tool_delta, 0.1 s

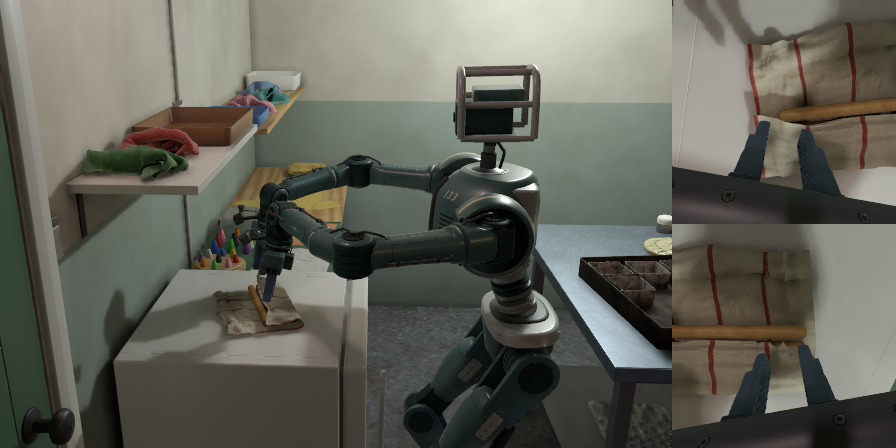R -211 691 1679, -22 97 -6, -50 -6 87, 30. L -169 685 1495, -20 98 -7, 4 8 100, 30. Base. Camera 773, 0 32 95, 100 0 0

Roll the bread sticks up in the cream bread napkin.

R497498501500500512500 L493506502499500481500 B500500500
